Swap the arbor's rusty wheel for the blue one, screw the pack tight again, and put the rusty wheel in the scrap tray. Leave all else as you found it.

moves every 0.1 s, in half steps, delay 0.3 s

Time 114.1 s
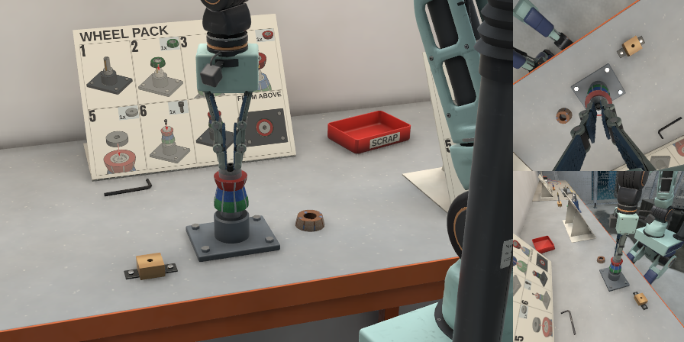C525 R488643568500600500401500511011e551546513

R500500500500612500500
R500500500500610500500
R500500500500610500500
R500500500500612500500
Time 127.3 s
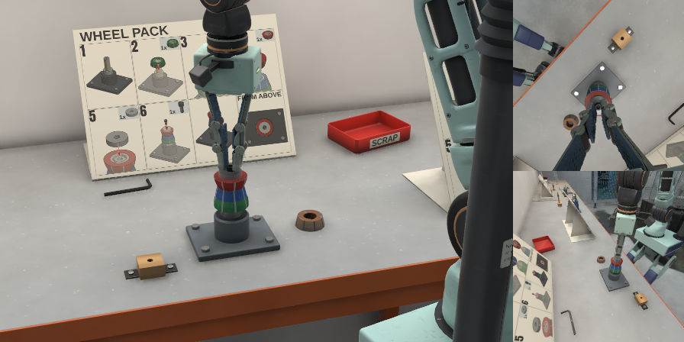C525 R488643568500600500406500534011e551546513

R500500500500618502500
R500500500500618502500
R500500500500616500500
R500500502500616500500
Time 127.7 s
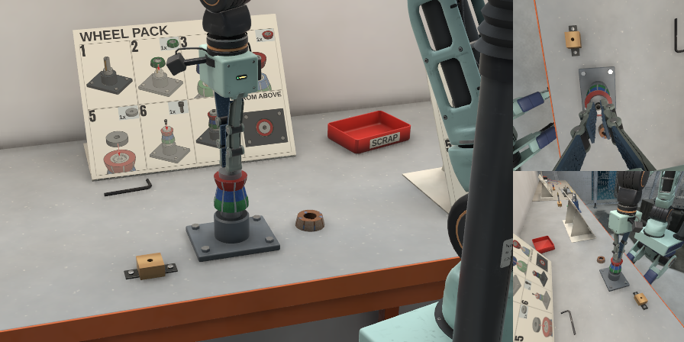C525 R488643568501600500465500594011e549546510

R500500502500616502500
R500500502500616502500
R500500502500616500500
R500500502502618500500
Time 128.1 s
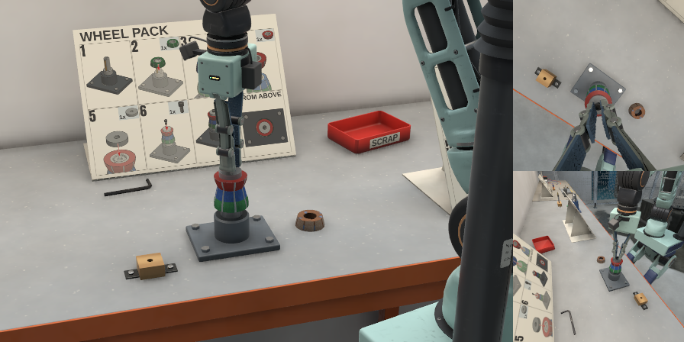C525 R488643567501600500550500586011e547546508

R500500502502616500500
R500500502502614500500
R500500502500616502500
R502500502500616502500e484502485
